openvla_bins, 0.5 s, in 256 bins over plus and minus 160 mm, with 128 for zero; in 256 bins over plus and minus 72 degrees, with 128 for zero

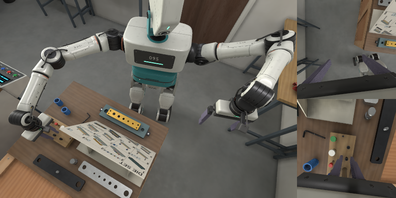R -541 203 850, -4 48 88, -46 77 -44, 30. L 298 110 649, -4 48 88, -98 -19 6, 128. Base. Camera 910, 4 -48 -88

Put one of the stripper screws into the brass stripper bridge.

128 128 128 128 128 128 0 128 128 128 128 128 128 255 128 128 128
